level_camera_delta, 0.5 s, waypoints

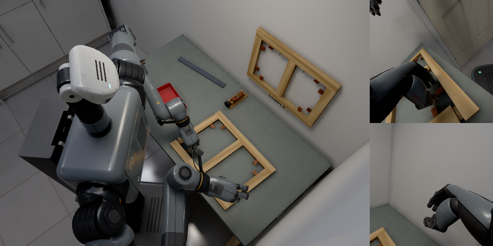R 138 933 270, 54 82 20, 75 -37 -54, 25, tips 17 26 123, 25 67 124, 6 68 124, -13 40 67. L -37 1178 539, 4 100 2, -51 0 86, 26, tips 17 -26 123, 25 -68 124, 6 -68 125, -13 -40 66. Base. Camera 1226, -4 87 49, 100 5 0

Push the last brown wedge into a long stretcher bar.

R500500500t499500500i500500500m500500500r500500500 L503500501500499500500t500500500i500501500m500501500r500500500 B500500500
